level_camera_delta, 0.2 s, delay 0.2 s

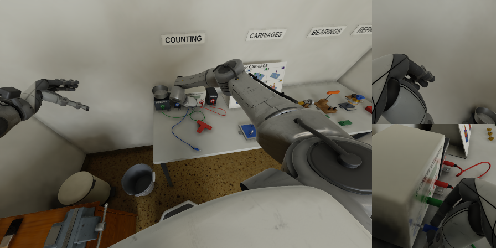R 22 640 689, -16 90 40, 98 12 13, 0, tips 18 39 122, 19 61 123, 7 49 68, -11 47 60. L -392 289 371, 51 63 59, 60 24 -77, 104, tips 9 10 133, 25 -112 135, 7 -113 135, -11 -113 131. Base. Camera 676, 0 78 63, 100 0 0

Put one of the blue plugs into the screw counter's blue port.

R499500509500500500501t502518493i504483491m500499501r500499501 L500500500500500500500 B500500500
